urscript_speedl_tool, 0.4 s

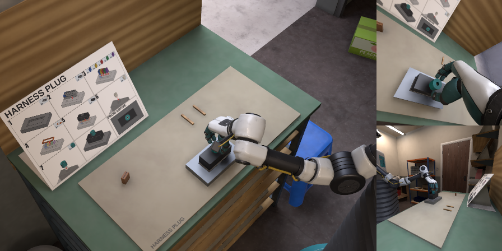R 101 1140 771, 0 100 0, -59 0 81, 37, tips 15 20 125, 24 73 125, 6 73 125, -10 41 61, -22 40 55. Base. Camera 1247, 1 80 60, 100 -1 0

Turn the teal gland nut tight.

speedl(in_tool([-0.001, 0.003, 0.001, 0.01, -0.01, -1.87]), a=5)
rq_move(157)
set_thumb([0.000, 0.000, 0.000])
set_index([0.000, 0.000, 0.000])
set_middle([0.000, 0.000, 0.000])
set_ring([0.000, -0.001, 0.003])
set_little([0.001, -0.001, 0.003])
set_base([0.000, 0.000, 0.000])
